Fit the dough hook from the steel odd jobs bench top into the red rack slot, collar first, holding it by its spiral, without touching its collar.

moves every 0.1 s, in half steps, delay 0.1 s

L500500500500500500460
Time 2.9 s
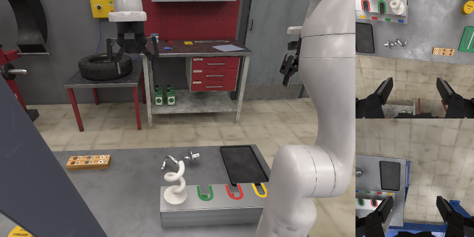C531 R600567413500600500599500514085e559468348 L469553408500600500401500486085e423480344

L502508499499498498460
L505520497497494495460
L510542494496486491460
L517566488493480486476
L520580486490476481500
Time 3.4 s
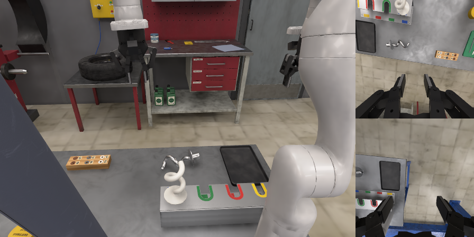C531 R600567413500600500599500514085e559468348 L471562407507600497403506476032e421479345

L520586486489472479500
L522586487489472479500
L522588485491472479500
L522588485491472479500
L522588485489472479500e491510518
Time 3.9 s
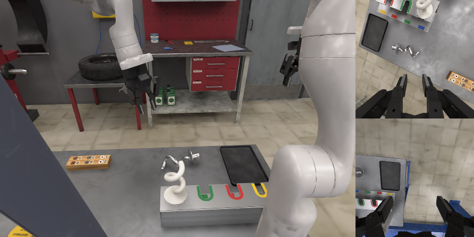C531 R600567413500600500599500514085e559468348 L477587403527596491415519450032e416480348

L522588487489470479500
L521588489491470479500
L522586487491474479500
L525580490492476482500
L522566495495482486500
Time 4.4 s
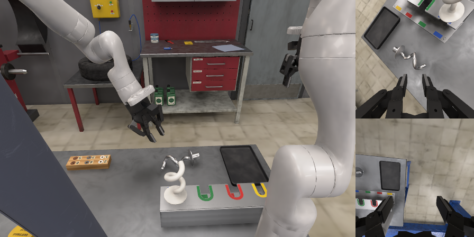C531 R600567413500600500599500514085e559468348 L484611399546588491435527429032e414486359

L519548497496488491500
L513528499499492494500
L507514498
L502504500500500498500
hold
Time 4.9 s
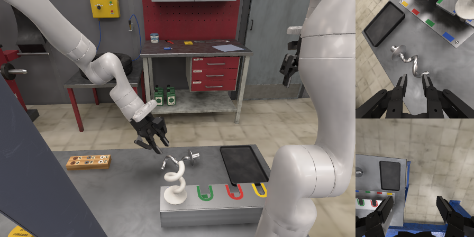C531 R600567413500600500599500514085e559468348 L487618399551586493441528424032e413491364

hold
hold
L504510501499498498500
L510524500497498495500
L517538498497498495500e507530531
L523540499497498495500
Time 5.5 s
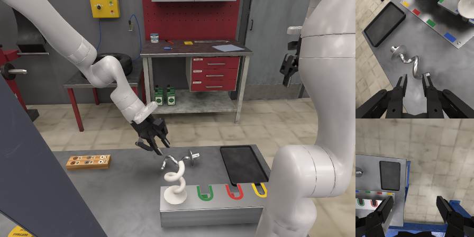C531 R600567413500600500599500514085e559468348 L488621399552585492442528423032e412493367

L522538495
L517530498
L513516499
hold
L500500500
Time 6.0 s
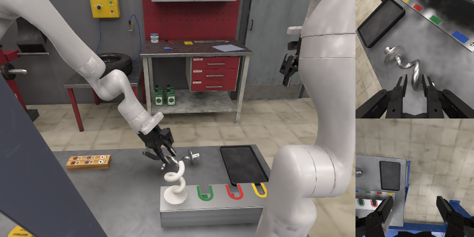C531 R600567413500600500599500514085e559468348 L493630398554584491443528423032e415500373

hold
hold
hold
L500500500500500500468
hold
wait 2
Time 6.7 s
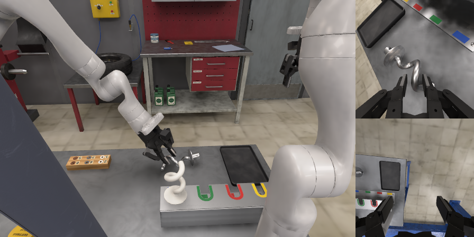C531 R600567413500600500599500514085e559468348 L493630398554584491443528423027e415500373

hold
hold
L500494500498500501500
L500486500495496503500
L502470500488492505500e528480472
